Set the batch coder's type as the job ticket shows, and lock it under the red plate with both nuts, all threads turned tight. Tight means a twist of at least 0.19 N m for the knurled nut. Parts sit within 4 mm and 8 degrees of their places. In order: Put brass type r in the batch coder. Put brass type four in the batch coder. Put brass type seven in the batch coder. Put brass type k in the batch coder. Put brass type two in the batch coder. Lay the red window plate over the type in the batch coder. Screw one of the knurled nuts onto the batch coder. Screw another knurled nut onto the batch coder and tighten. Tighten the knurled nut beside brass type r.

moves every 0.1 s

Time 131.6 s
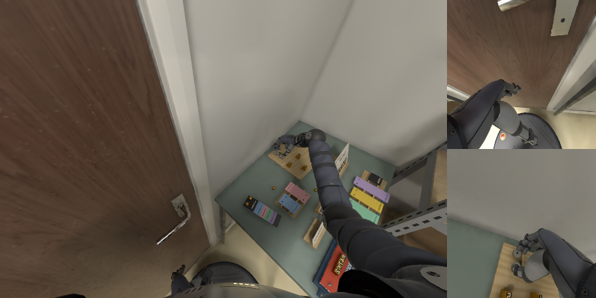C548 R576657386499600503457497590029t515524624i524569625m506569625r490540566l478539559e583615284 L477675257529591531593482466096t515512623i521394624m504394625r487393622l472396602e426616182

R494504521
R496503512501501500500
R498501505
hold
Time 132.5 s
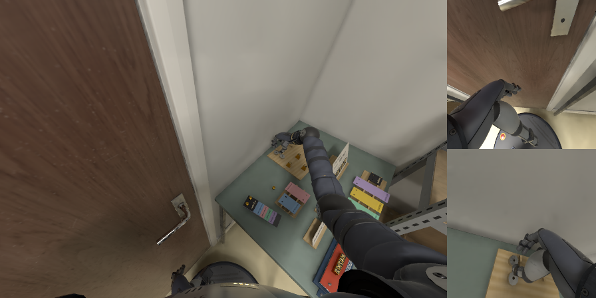C548 R574661391498600503459496591029t515524624i524569625m506569625r490540566l478539559e580612290 L477675257529591531593482466096t515512623i521394624m504394625r487393622l472396602e426616182

R497515503500501500500
R499513501
R500510500
R500507500
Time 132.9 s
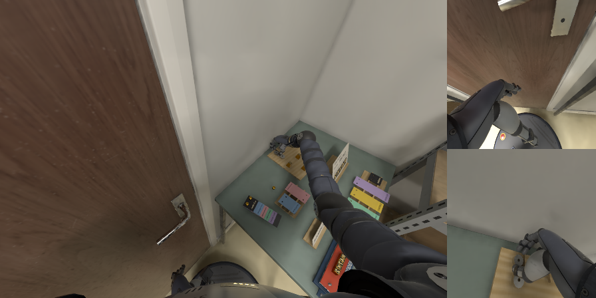C548 R574666392499600503459496591029t515524624i524569625m506569625r490540566l478539559e578612291 L477675257529591531593482466096t515512623i521394624m504394625r487393622l472396602e426616182

R500506500
R500504500
R500502500
hold
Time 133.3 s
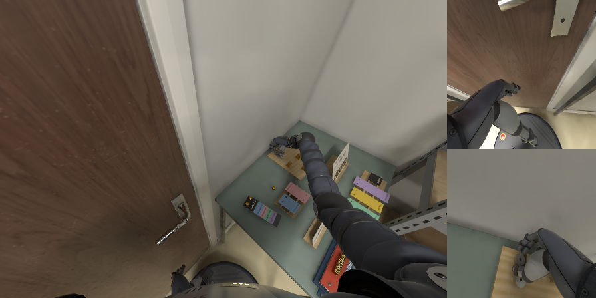C548 R574667392499600503459496591029t515524624i524569625m506569625r490540566l478539559e578612291 L477675257529591531593482466096t515512623i521394624m504394625r487393622l472396602e426616182

hold
R501500500t500504500i500497500m500497500
R501498500t500505500i500496500m500496500
R501488500t500505500
R501478497500499500500t500505500i500496500m500496500
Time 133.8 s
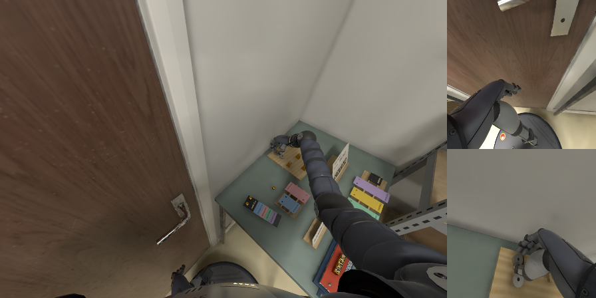C548 R574664392499600504459496591021t515529624i524565625m506565625r490540566l478539559e579612291 L477675257529591531593482466096t515512623i521394624m504394625r487393622l472396602e426616182

R505472485500497500500t500504500i500496500m500496500
R510473470499496500500t500504500i500496500m500496500
R515480455499495500500t500502499i500499500m500499500
R519489445500495500500t500508498i499497499m500497499r500500499l501500499e523519453
